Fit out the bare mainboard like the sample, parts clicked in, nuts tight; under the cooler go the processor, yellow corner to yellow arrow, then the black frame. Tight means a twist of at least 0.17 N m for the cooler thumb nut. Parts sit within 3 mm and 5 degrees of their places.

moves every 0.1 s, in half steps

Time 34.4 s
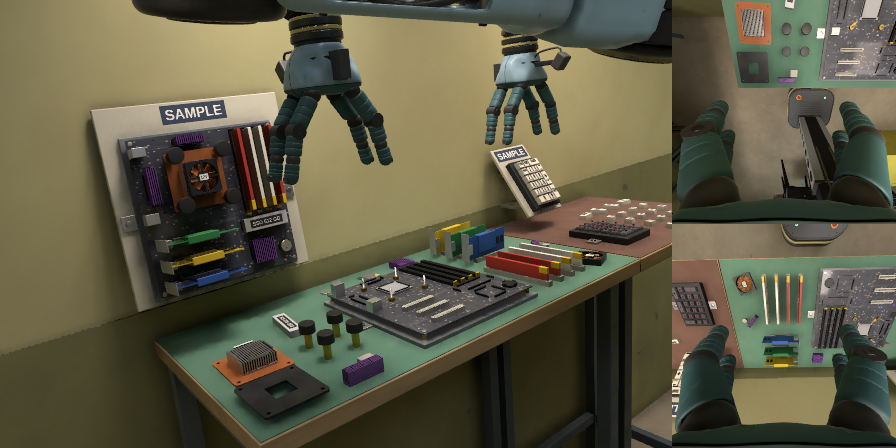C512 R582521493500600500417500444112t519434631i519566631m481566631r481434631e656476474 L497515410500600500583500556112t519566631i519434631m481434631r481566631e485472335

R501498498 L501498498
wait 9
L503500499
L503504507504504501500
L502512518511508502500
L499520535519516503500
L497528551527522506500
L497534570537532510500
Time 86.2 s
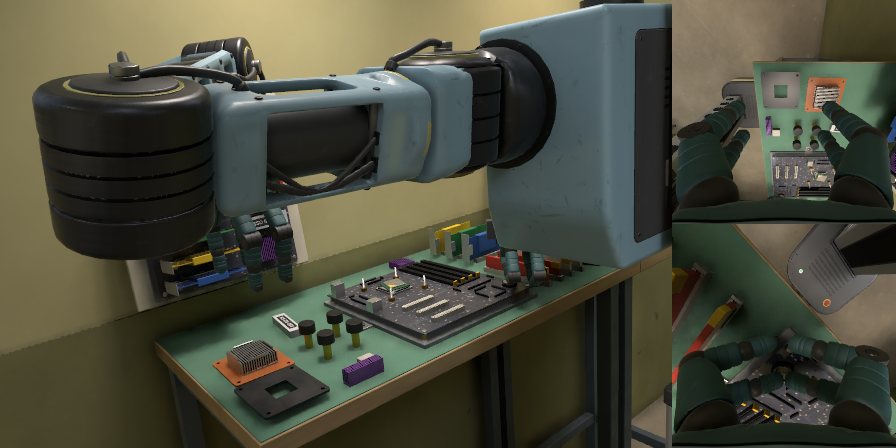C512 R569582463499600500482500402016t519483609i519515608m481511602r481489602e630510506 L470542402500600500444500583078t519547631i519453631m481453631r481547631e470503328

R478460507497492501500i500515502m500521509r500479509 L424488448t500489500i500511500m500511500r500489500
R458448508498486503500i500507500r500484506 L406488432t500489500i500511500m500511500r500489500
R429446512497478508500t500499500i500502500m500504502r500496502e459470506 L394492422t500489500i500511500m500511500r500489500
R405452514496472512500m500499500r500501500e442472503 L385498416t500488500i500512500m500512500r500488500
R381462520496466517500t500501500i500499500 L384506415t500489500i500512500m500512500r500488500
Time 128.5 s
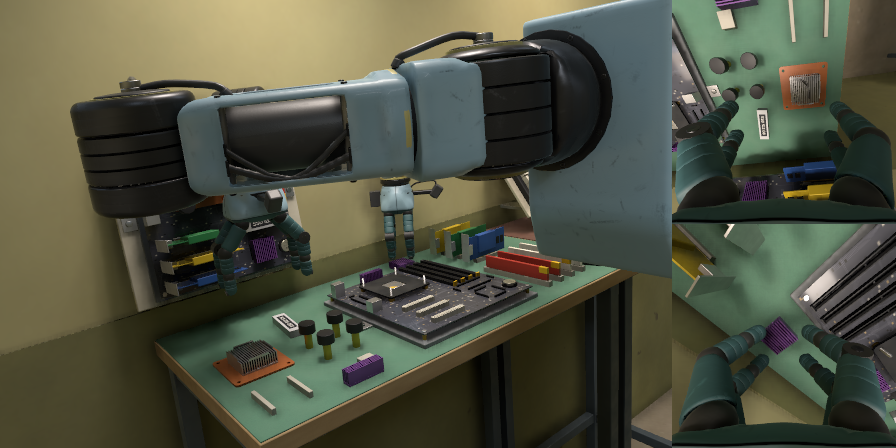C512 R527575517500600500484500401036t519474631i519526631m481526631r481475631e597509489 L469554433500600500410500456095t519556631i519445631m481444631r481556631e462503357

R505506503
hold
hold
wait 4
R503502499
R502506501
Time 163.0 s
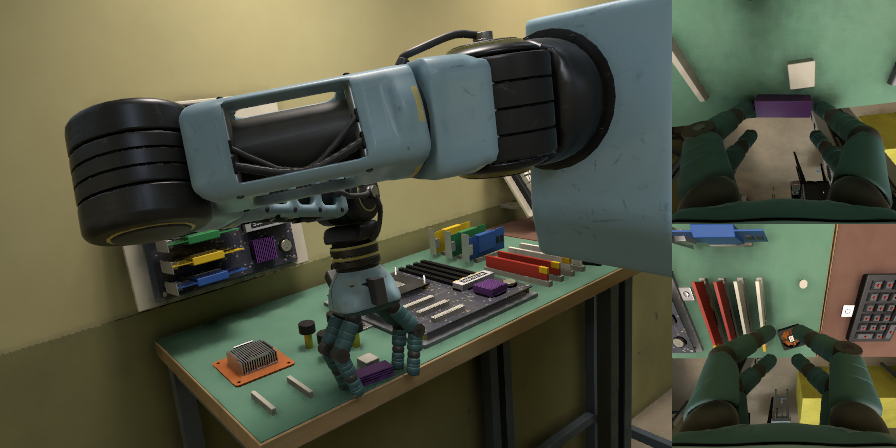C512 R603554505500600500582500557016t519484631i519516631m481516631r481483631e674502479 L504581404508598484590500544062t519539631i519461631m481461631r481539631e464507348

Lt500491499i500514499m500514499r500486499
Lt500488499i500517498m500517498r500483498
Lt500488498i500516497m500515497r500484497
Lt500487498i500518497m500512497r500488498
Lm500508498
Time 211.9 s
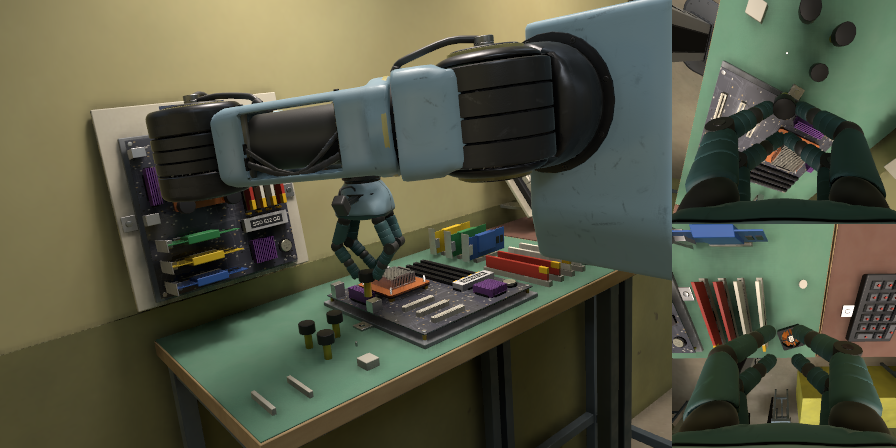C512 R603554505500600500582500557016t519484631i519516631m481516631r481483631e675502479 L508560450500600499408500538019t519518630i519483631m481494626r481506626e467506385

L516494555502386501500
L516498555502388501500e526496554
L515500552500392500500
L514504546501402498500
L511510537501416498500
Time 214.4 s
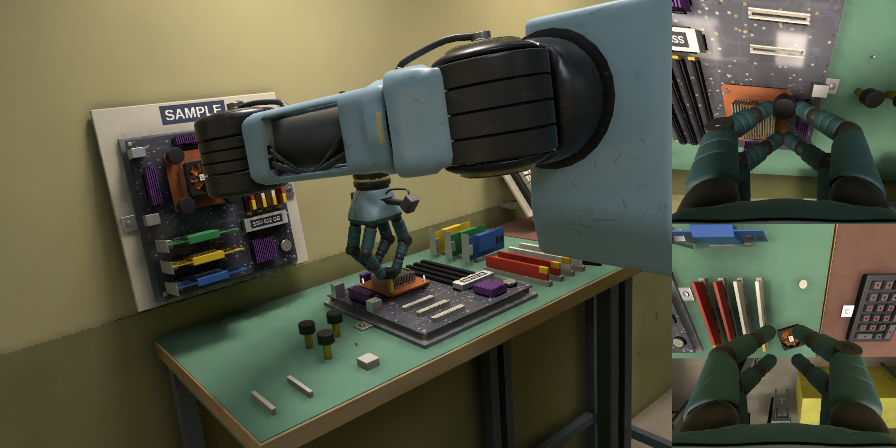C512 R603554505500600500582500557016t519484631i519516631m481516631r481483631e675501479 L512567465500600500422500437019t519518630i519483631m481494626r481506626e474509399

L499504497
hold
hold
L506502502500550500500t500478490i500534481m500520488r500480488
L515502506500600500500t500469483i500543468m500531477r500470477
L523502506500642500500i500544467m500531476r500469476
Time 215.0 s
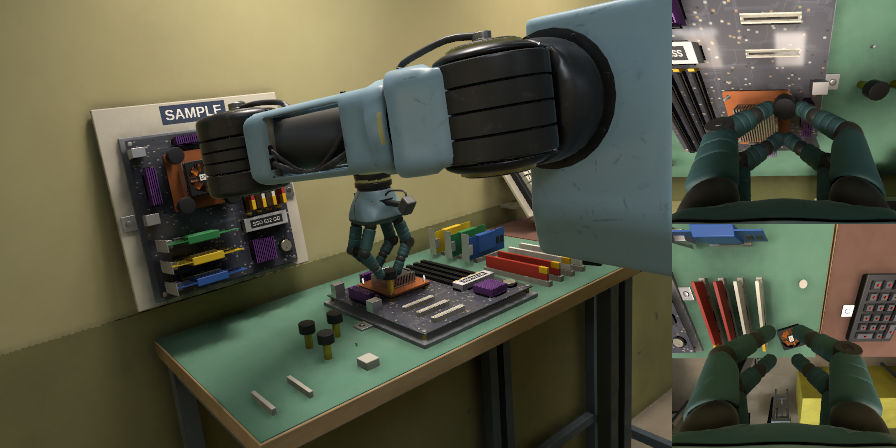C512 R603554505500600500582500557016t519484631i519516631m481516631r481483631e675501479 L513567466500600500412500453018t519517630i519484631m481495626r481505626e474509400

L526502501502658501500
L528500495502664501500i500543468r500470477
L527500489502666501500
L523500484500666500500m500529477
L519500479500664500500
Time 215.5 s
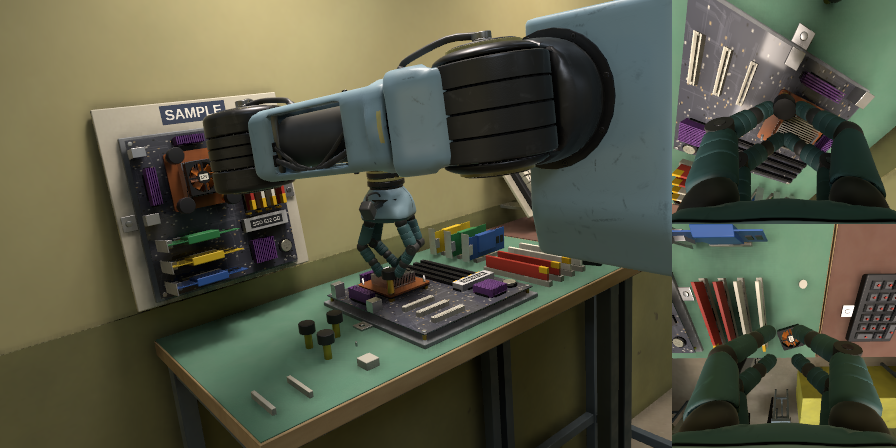C512 R603554505500600500582500557016t519484631i519516631m481516631r481483631e675501479 L518567465500600500418500557017t519517630i519484631m481495626r481505626e476508401

L514500476500664500500
L509500472500664500500
L503500471500664500500
L498500472501664498500
L490500472501664498500
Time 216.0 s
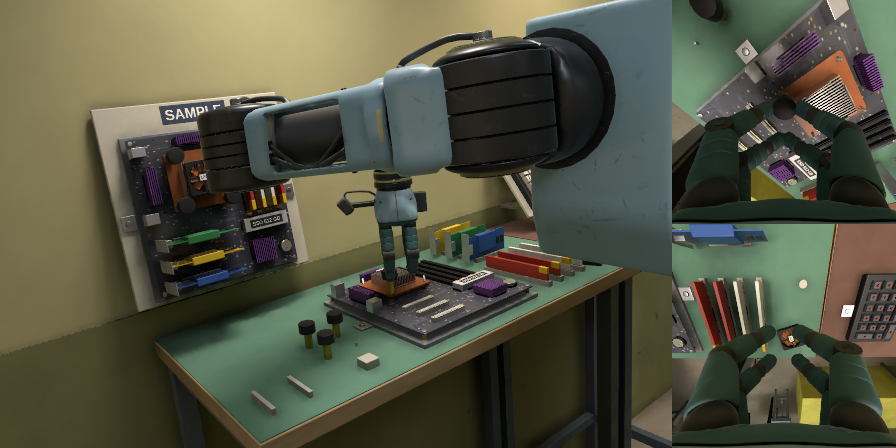C512 R603554505500600500582500557016t519484631i519516631m481516631r481483631e675501479 L520567461500600500515500599017t519517630i519484631m481495626r481505626e474508399

L487500474501664498500t499471484i500543469m500529478r500471478e484488477
L482500478500664500500
L478500482500664500500
L475500487500666500500
L473500493500666500500
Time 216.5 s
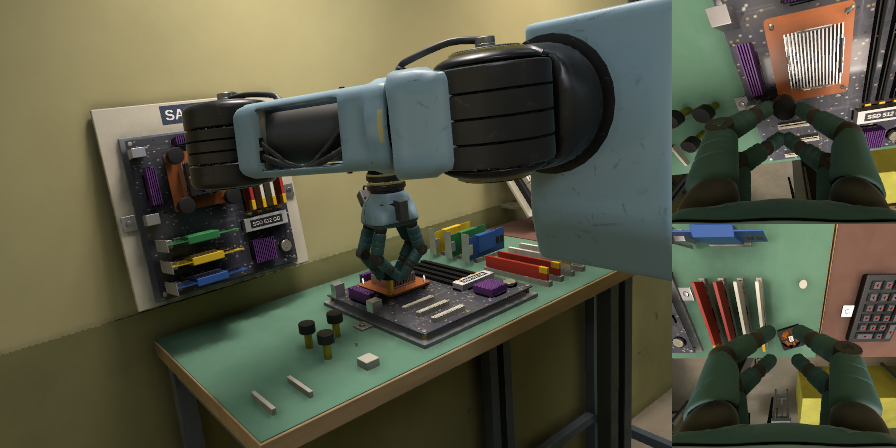C512 R603554505500600500582500557016t519484631i519516631m481516631r481483631e675502479 L516567457500600500595500530017t518517630i519484631m481495626r481505626e471506395

L473500501500666500500
L474500506500664500500
L476498510500664500500
L480498515500664500500
L484498520500664500500
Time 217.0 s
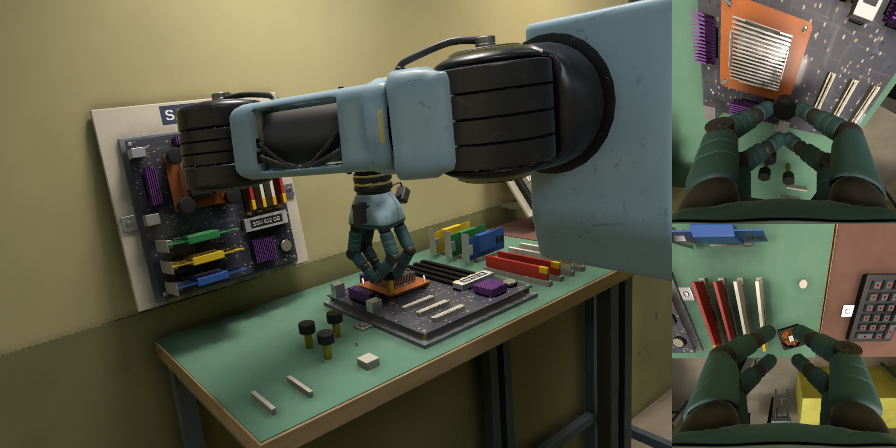C512 R603554505500600500582500557016t519484631i519516631m481516631r481483631e675502479 L511567458500600500568500427017t518517630i519484631m481495626r481505626e471506394

L489498524501664498500e509496516
L496498524501664498500e511492520
L500498524503656499500
L502498518502616501500
hold
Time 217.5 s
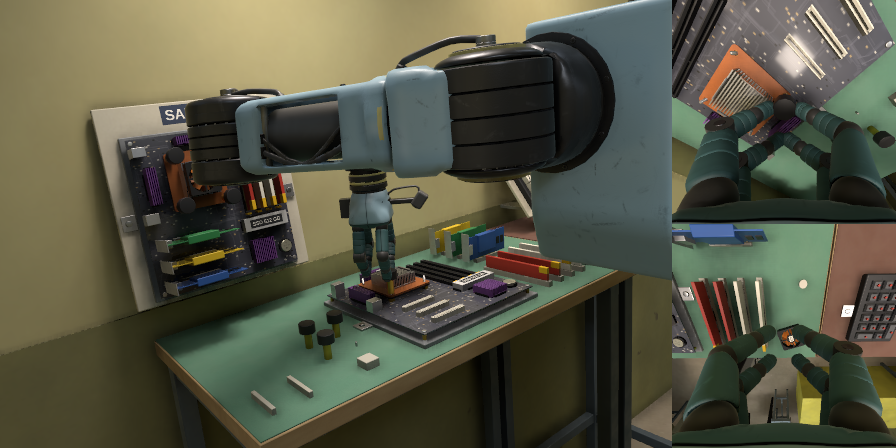C512 R603554505500600500582500557016t519484631i519516631m481516631r481483631e675502479 L510567463500600500470500405017t518517630i519484631m481495626r481505626e472505397

L501498503
L498498499500508500500
L498498499
hold
hold
L498498499500496500500t500484494i500525488m500516491r500484491
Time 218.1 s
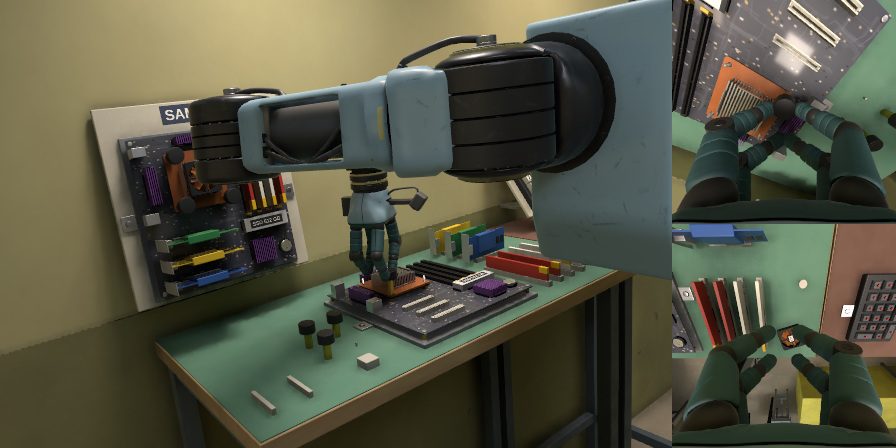C512 R603554505500600500582500557016t519484631i519516631m481516631r481483631e674502479 L511567464500600500458500409017t518517630i519484631m481495626r481505626e473505397

L498498496500486500500t500499500i500499500m500499500r500499500
L495498489500446500500t500502500i500498500m500498500r500502500
L495498482500402500500t500504500i500496500m500496500r500504500
L498500474500364500500i500497500
L503500471500346500500
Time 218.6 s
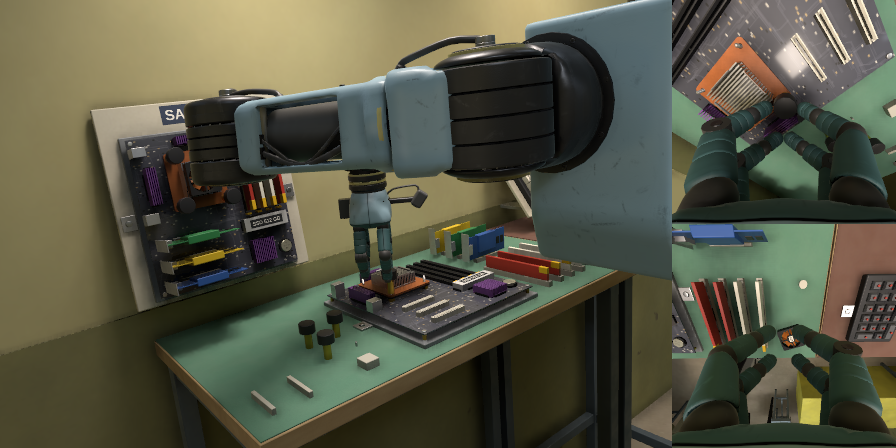C512 R603554505500600500582500557016t519484631i519516631m481516631r481483631e675502479 L510567462500600500498500400026t518522630i519480631m481491627r481508627e472505396

L509500470500338500500i500498500m500495501r500505501
L514498473500336500500m500491502r500509502
L518500478500334500500i500498500m500490503r500511503e498498496
L521500483500334500500m500491503r500509503
L522500489500334500500m500493502r500507502
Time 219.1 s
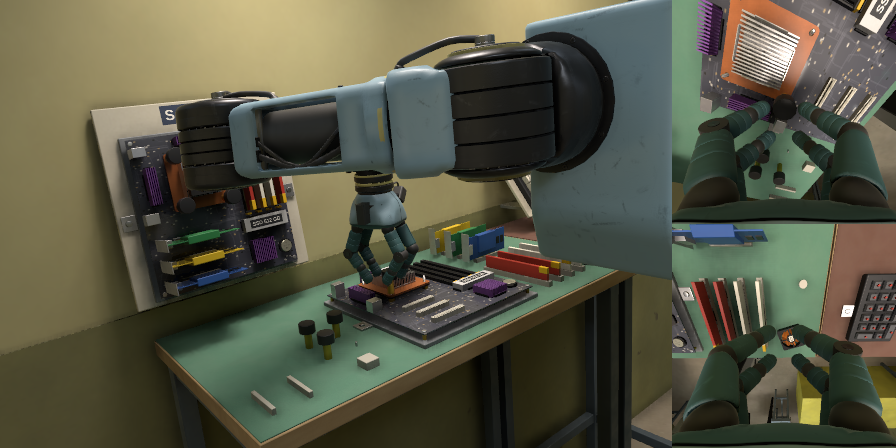C512 R603554505500600500582500557016t519484631i519516631m481516631r481483631e675502479 L513567457500600500588500453029t518522630i519477631m481482630r481519629e471505394

L526498494500336500500t501501500
L527498499500336500500t501501501
L525498505500336500500
L524500511500334500500m500499501r500501501
L519500515500334500500e512504521
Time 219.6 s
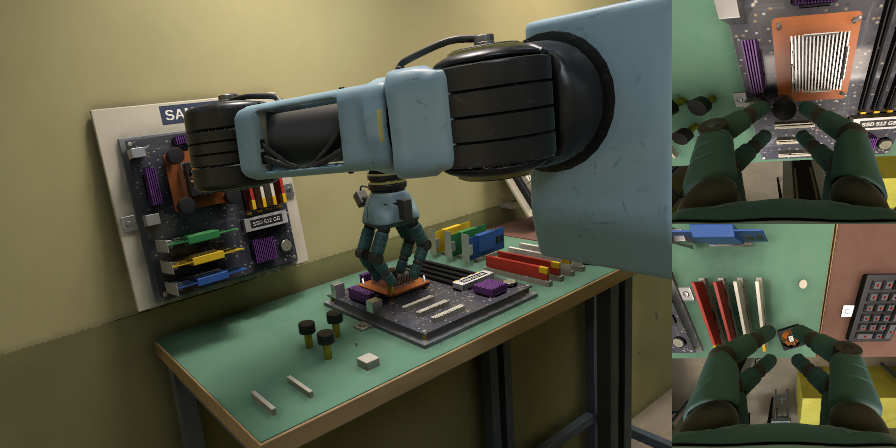C512 R603554505500600500582500557016t519484631i519516631m481516631r481483631e675502479 L518567458500600500581500559030t519523631i519477631m481477631r481523631e472507396

L515500520500334500500e512498521
L510498521500336500500
L503498524500336500500
L499498523500336500500
L492500522500334500500
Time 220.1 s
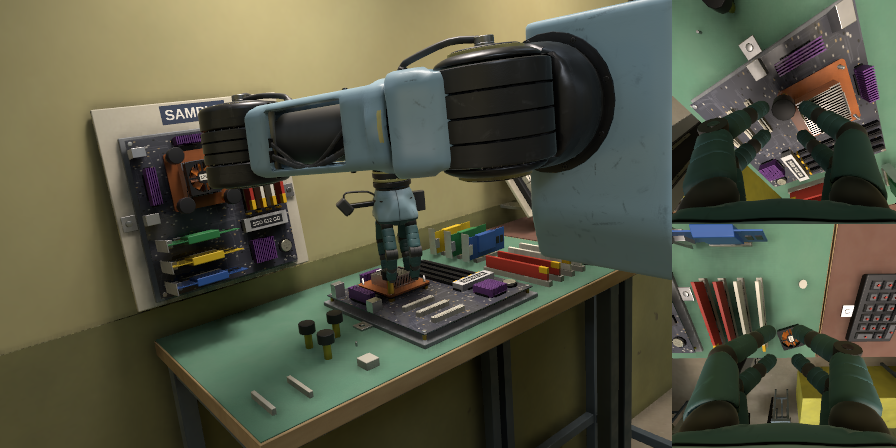C512 R603554505500600500582500557016t519484631i519516631m481516631r481483631e675502479 L519567462500600499481501598030t519523631i519477631m481477631r481523631e475507400

L486500520502334501500
L480500515502334501500
L478498511500336500500
L475498505500336500500
L473498501500336500500
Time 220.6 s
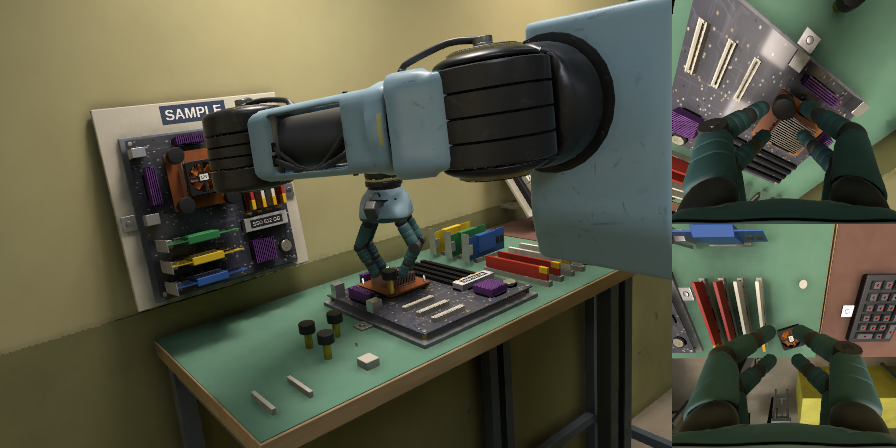C512 R603554505500600500582500557016t519484631i519516631m481516631r481483631e675502479 L516567466500600500403500526030t519523631i519477631m481477631r481523631e475508401

L475500495500334500500
L475500490500342500500
L482500490500384500500e494500491
L490500493500434500500e494496491
hold
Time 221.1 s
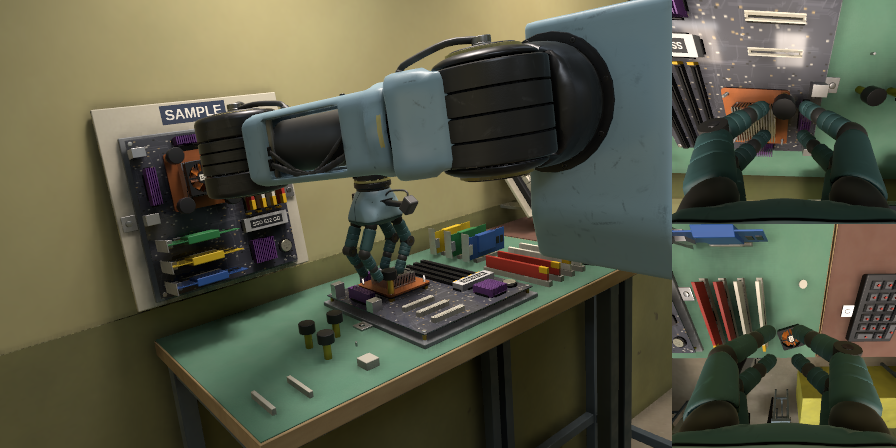C512 R603554505500600500582500557016t519484631i519516631m481516631r481483631e675502479 L512567465500600500422500438030t519523631i519477631m481477631r481523631e474509399

hold
L499498497
hold
Lt500494500i500505500m500506500r500494500
L499498497500504500500
Lt500494500m500506500r500494500
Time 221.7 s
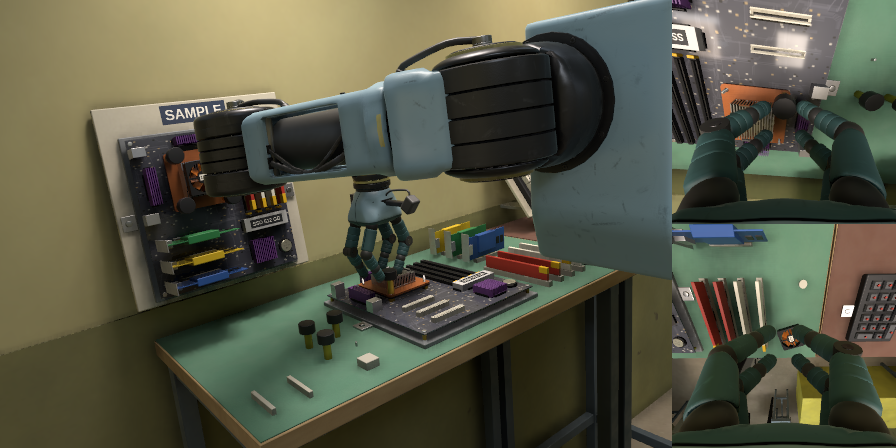C512 R603554505500600500582500557016t519484631i519516631m481516631r481483631e675502479 L512567465500600500423500436024t519519631i519480631m481480631r481520631e474508399

L501498498500504500500t500499500i500505500m500505500r500495500
L506500499500528500500t500492497i500511496m500511496r500489496
L512500504500572500500t500478490i500530485m500529484r500471484
L517500504502616501500t500468481i500543470m500540470r500460470
L522498503503646499500t500471484i500539474m500529479r500471479
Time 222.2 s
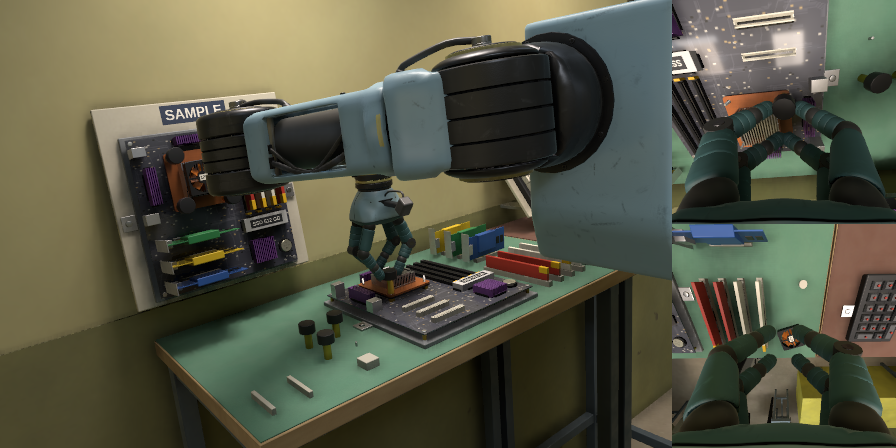C512 R603554505500600500582500557016t519484631i519516631m481516631r481483631e675502479 L513567466500600500408500461018t519517630i519483631m481495626r481505626e474508400

L526498498501658498500t499473486i500538476m500525483r500475483
L527498492500664500500t499474487i500538477
L526498487500664500500m500524484r500476484
L522498482502664501500i500537477
L518498478500664500500t500475488i500537478m500523485r500477485
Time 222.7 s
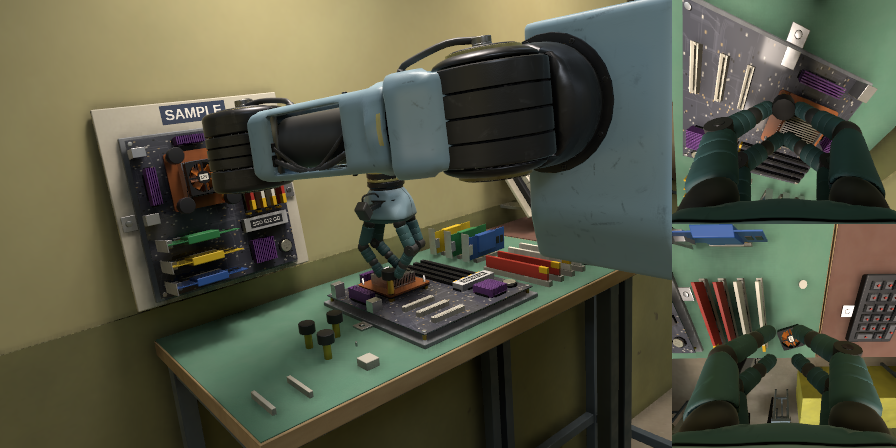C512 R603554505500600500582500557016t519484631i519516631m481516631r481483631e675502479 L518567465500600500423500564018t518516630i519483631m481495626r481505626e475508401

L513498475500666500500i500536479
L508498471500666500500
L502498470500664500500t500476488e490492486
L496498471500664500500t500476489i500535480m500522486r500478486e486488481
L489498473500664500500
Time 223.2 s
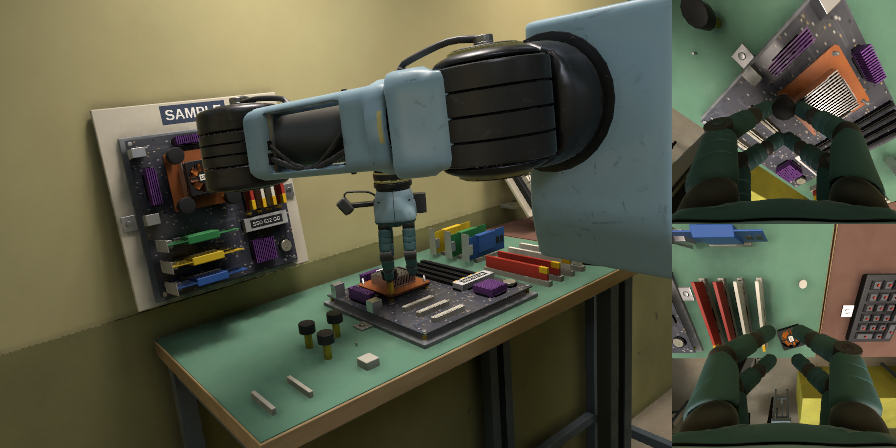C512 R603554505500600500582500557016t519484631i519516631m481516631r481483631e675502479 L520567460500600500525500597018t518516630i519482631m481495627r481505627e474507399

L483498476501666498500
L479498481501666498500
L477498484503664499500
L474498489502664501500t500477489m500521487r500479487
L473498496502664501500
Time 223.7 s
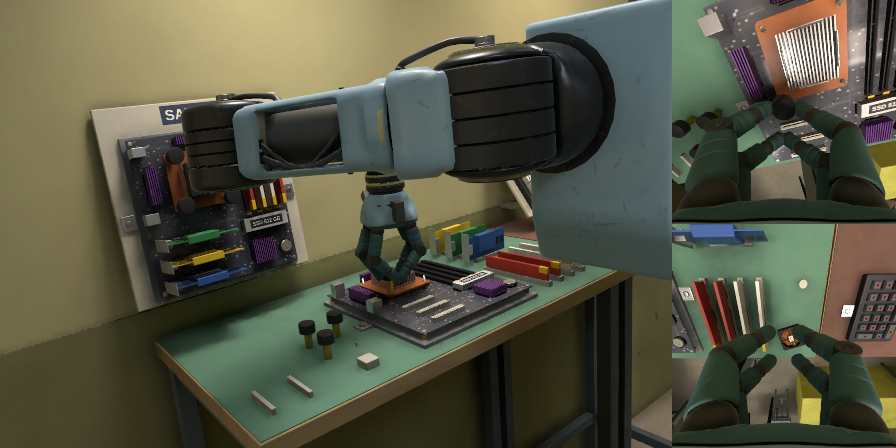C512 R603554505500600500582500557016t519484631i519516631m481516631r481483631e675502479 L516567457500600500598500520018t518517630i519483631m481495627r481505627e471506395

L472498502500666500500i499534481
L474496509500666500500
L476496513500666500500e502494504
L483498517502664501500i499534481r500480487e504494508
L487498523503664499500i499534481e505490511
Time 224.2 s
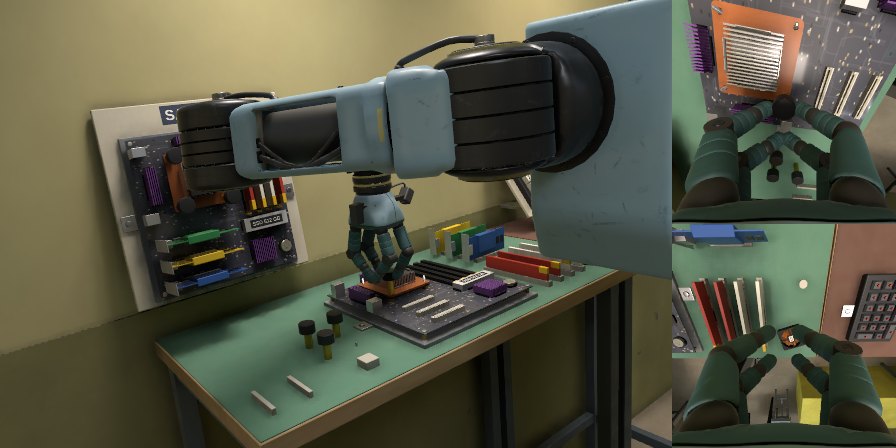C512 R603554505500600500582500557016t519484631i519516631m481516631r481483631e674502479 L511567459500600500560500420018t518517630i519483631m481495627r481505627e471506394

L493498524501664498500i499533481
L497496525501666498500i499534481
L502496521500638500500
L503496514502590501500
L502496504502544501500
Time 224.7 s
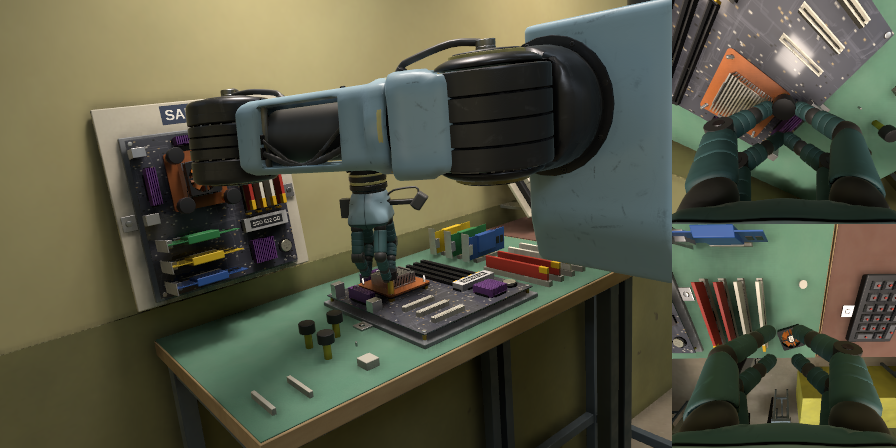C512 R603554505500600500582500557016t519484631i519516631m481516631r481483631e674502479 L510567463500600500465500406018t518517630i519483631m481495627r481505627e472505397

hold
hold
hold
L501496498500498500500t500483493i499527487m500516491r500484491
L499496497500488500500t500494498i500510497m500506497r500494497
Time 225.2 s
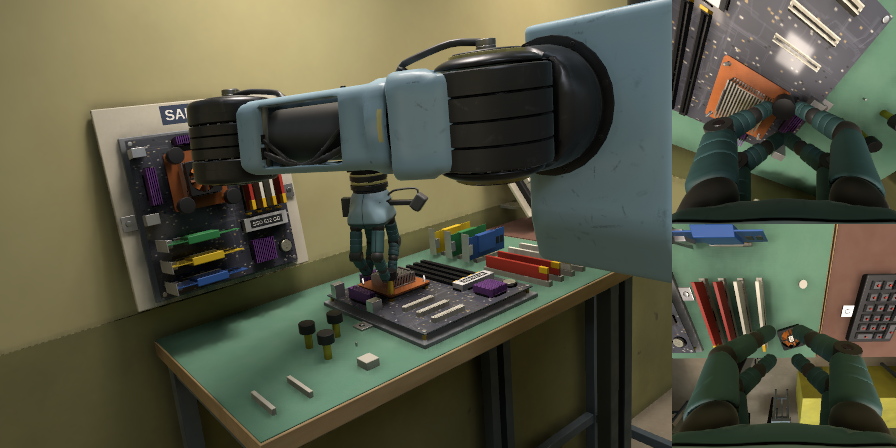C512 R603554505500600500582500557016t519484631i519516631m481516631r481483631e675502479 L510567463500600500459500409019t518517631i519482631m481495627r481505627e472505397

L500498490498448499500t500501500i500499500m500499500r500501500
L498498482498402499500t500503500i500497500m500497500r500503500
L500498476500366500500t500504500i500495500m500495500r500505500
L504498473500346500500t500505500i500494500m500489502r500511502
L508500474500338500500i500497500m500488503r500512503
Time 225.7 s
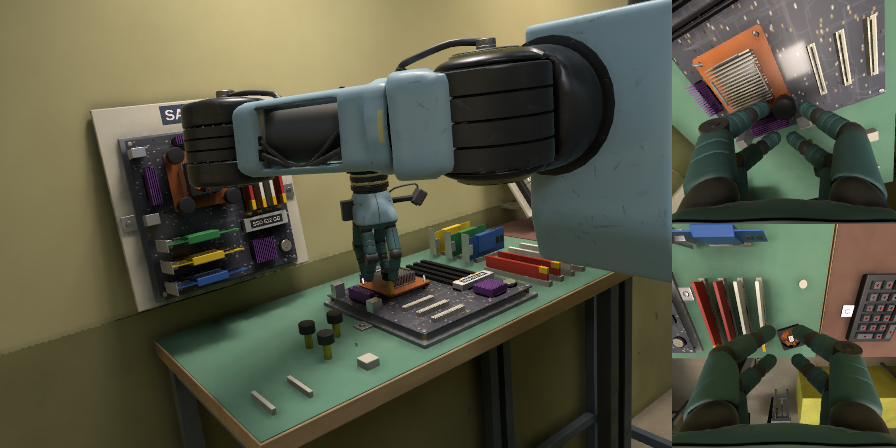C512 R603554505500600500582500557016t519484631i519516631m481516631r481483631e675502479 L511567460500600500530500405030t518523631i519477631m481487628r481513628e471505395

L513500475501336498500t500501500i500499500m500489503r500511503
L518500478500336500500m500493502r500507502e498500496
L520500482500336500500m500496501r500505501e500498500
L522500489500334500500e504496508
L526500494500334500500m500498501
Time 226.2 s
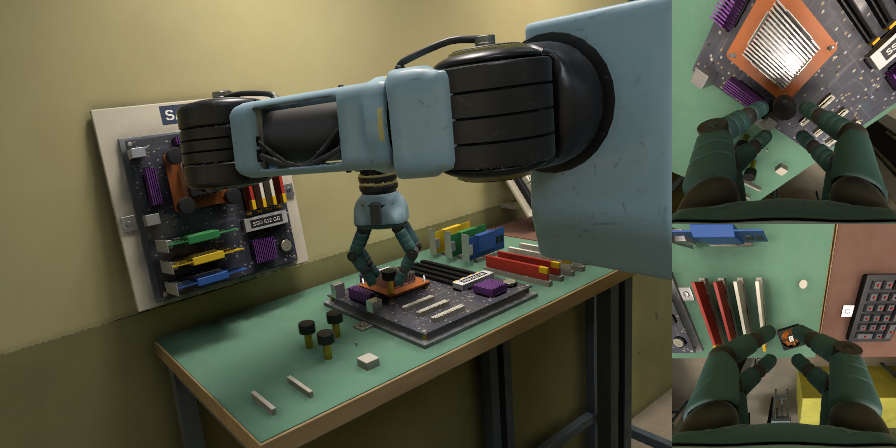C512 R603554505500600500582500557016t519484631i519516631m481516631r481483631e675502479 L514567457500600500599500485031t518523631i519476631m481478631r481522631e471505394

L526498501500334500500
L525498505501334498500
L522498510501334498500
L517500514500334500500
L514500519500336500500
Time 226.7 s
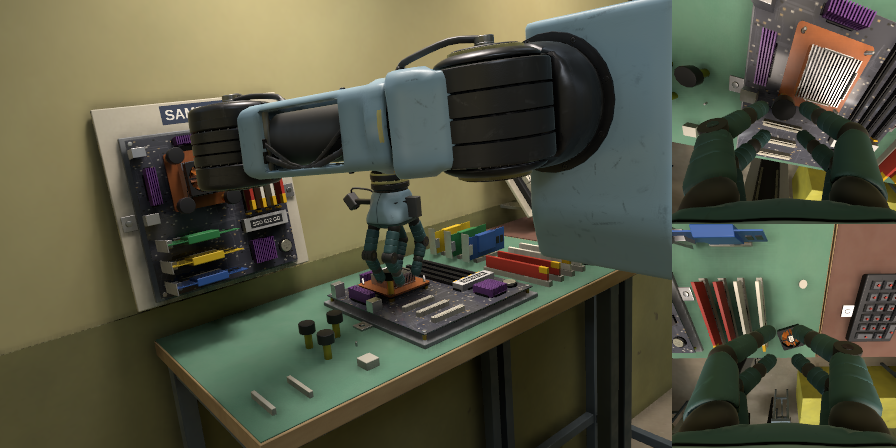C512 R603554505500600500582500557016t519484631i519516631m481516631r481483631e675502479 L519567459500600500556500583031t518523631i519477631m481477631r481523631e473507397

L510498521500336500500
L504498522500336500500e512502518
L499498523500334500500e512498518
L491500520500334500500
L486500520500334500500
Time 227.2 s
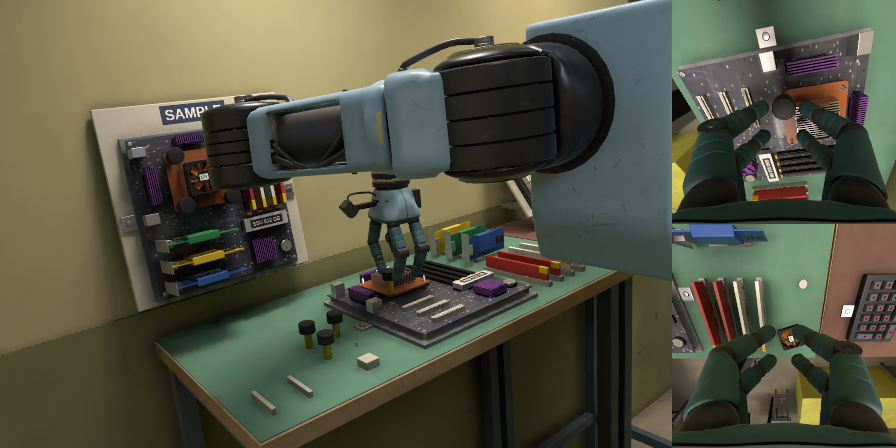C512 R603554505500600500582500557016t519484631i519516631m481516631r481483631e675502479 L519567464500600500449500586031t518523631i519477631m481477631r481523631e475507401

L481498516500336500500
L478498511500336500500
L475498505500336500500
L473500501500336500500
L475500495500336500500
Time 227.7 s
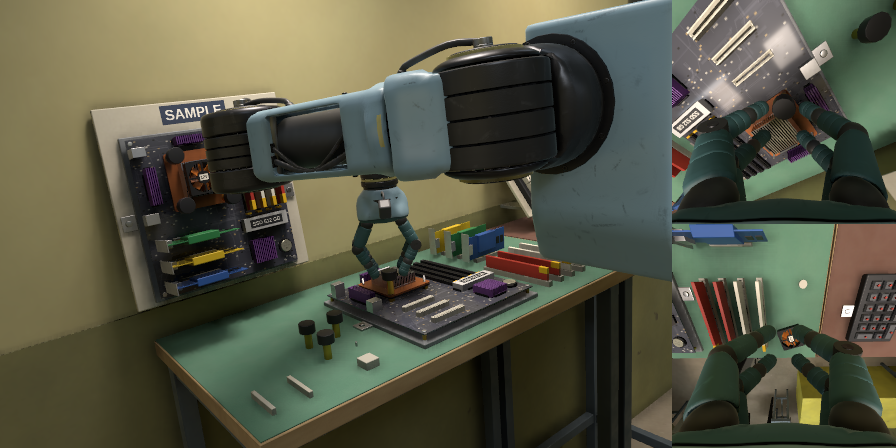C512 R603554505500600500582500557016t519484631i519516631m481516631r481483631e675502479 L514567466500600500400500492031t518523631i519477631m481477631r481523631e475508401

L475500490500342500500
L482500490500384500500
hold
L496498495500474500500
hold
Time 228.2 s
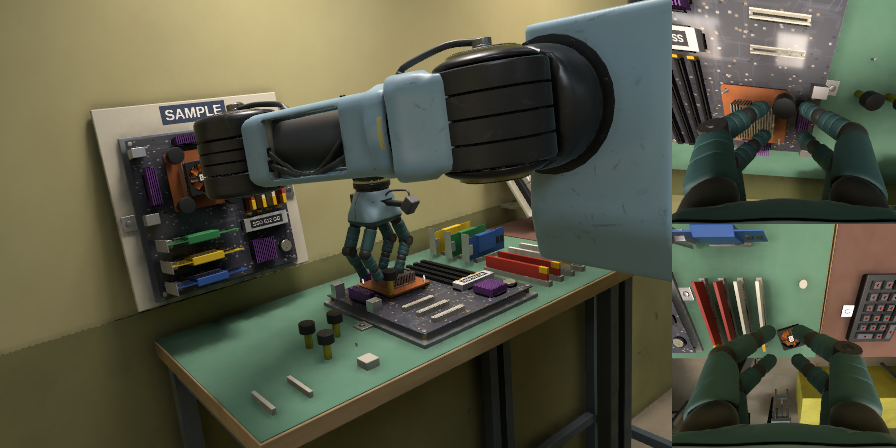C512 R603554505500600500582500557016t519484631i519516631m481516631r481483631e675502479 L512567465501600500423500436031t518523631i519477631m481477631r481523631e474509399

hold
hold
L499500497502502501500t500495500i500505500m500506500r500496501
L499500497502504501500
Lt500495500i500505500m500506499r500496500
L501498498500510500500i500505500m500505500r500495500
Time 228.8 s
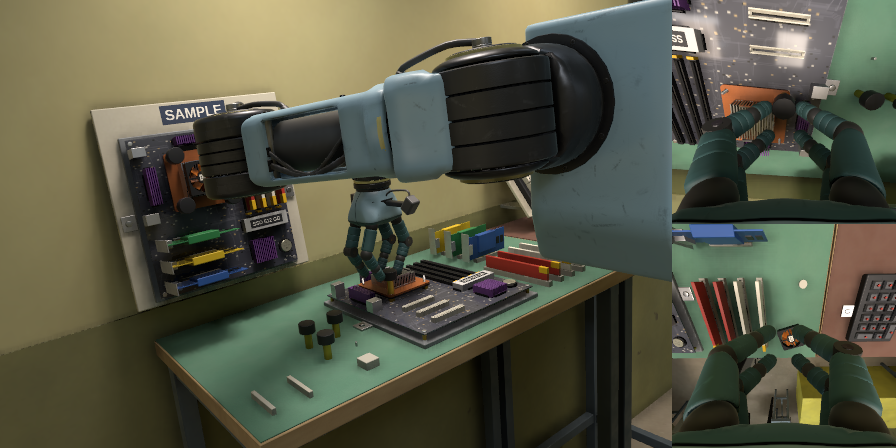C512 R603554505500600500582500557016t519484631i519516631m481516631r481483631e675502479 L512567465500600500423500437023t518519631i519480631m481482631r481519631e474509398

L506498502500548500500t500494498i500510497m500510497r500490497
L514498505500594500500t500480490i500531484m500530484r500470484
L521500505500634500500t500468481i500545467m500542467r500457468
L526498501500654500500t500468481i500546465m500535470e508488513
L528498495500662500500t500469482i500545466m500531474r500468475
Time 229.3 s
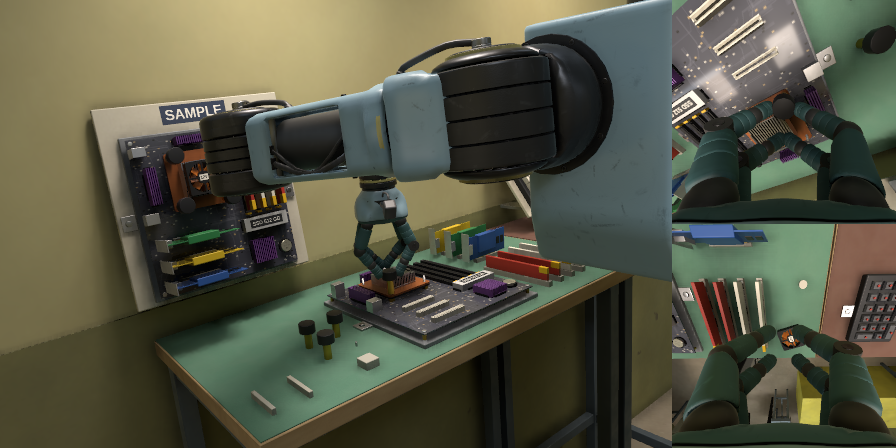C512 R603554505500600500582500557016t519484631i519516631m481516631r481483631e675502479 L515567466500600500400500502017t518516630i519483631m481496626r481505626e475509400

L527498489500664500500t500470483i500544468m500530476r500469476
L523498484500666500500
L519498479500666500500t501471484i500543469m500530477r500470477
L515496474500666500500m500529477
L509498472500664500500
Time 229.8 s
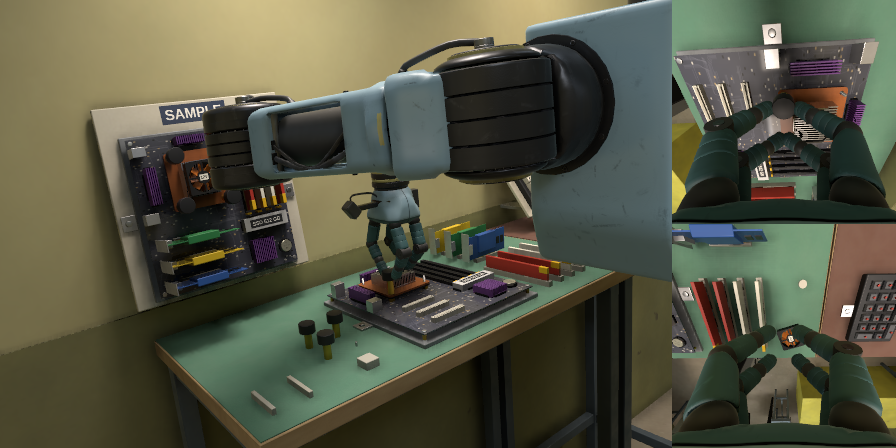C512 R603554505500600500582500557016t519484631i519516631m481516631r481483631e675502479 L519567464500600500459500591018t519516630i519483631m481496626r481505626e475507401

L503498471500664500500
L496498471503664499500i500543470m500529478r500471478
L490496472503664499500
L484496474501664498500
L479498478500664500500t499472485e486488478
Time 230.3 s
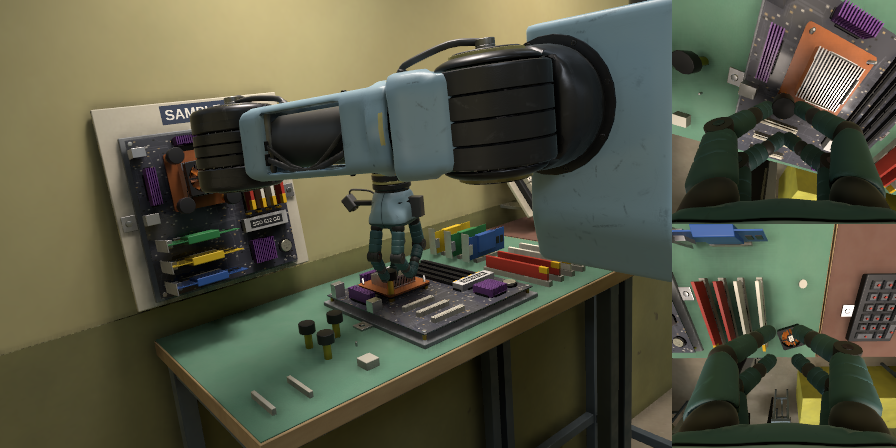C512 R603554505500600500582500557016t519484631i519516631m481516631r481483631e674502479 L519567458501600500564500577018t519516630i519483631m481496626r481505626e473507397

L475498483502666501500
L474498489502666501500
L473498493502666501500
L473496501500664500500
L474496506500664500500
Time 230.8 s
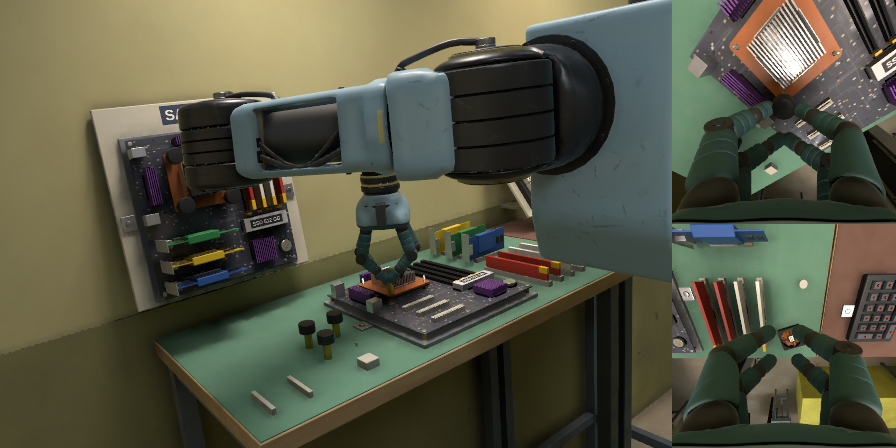C512 R603554505500600500582500557016t519484631i519516631m481516631r481483631e674502479 L514567457500600500597500475018t518516630i519483631m481496626r481505626e471506394

L475496512501664498500
L479498517501664498500
L484498520501664498500
L490496522503664499500e509494516
L496496524503666499500e511490520
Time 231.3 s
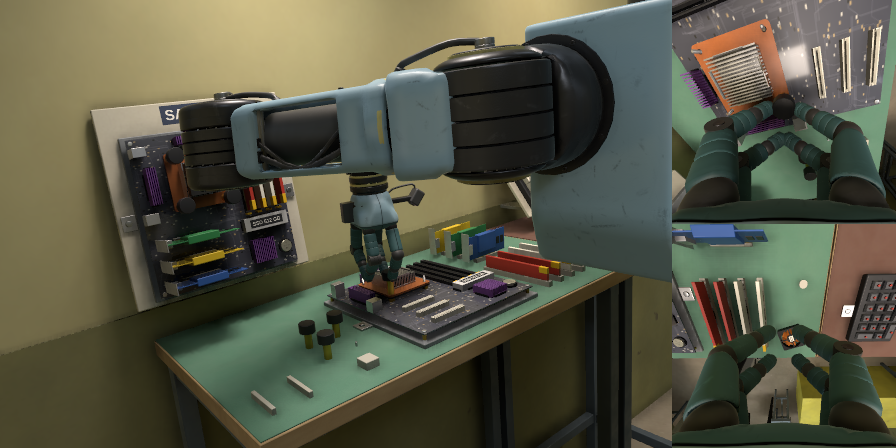C512 R603554505500600500582500557016t519484631i519516631m481516631r481483631e674502479 L510567460500600500520500402018t518516630i519483631m481496626r481505626e471506395

L500496524502658501500e511490520
L503496517500616500500e510498517
L503496509500566500500
hold
hold
